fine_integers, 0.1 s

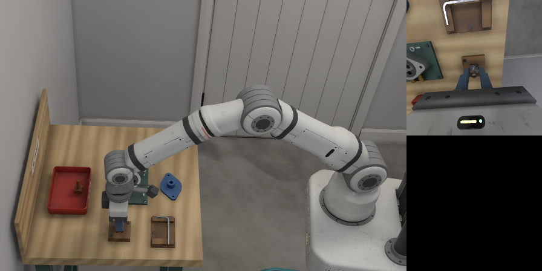R 697 172 49, 0 0 -100, -13 99 0, 24. Camera 493 1197 1427, 1 -71 -70, -99 -10 9
69662,17155,4851,2110,-31331,23,2373

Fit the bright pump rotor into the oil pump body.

69686,17157,4872,2111,-31341,19,0
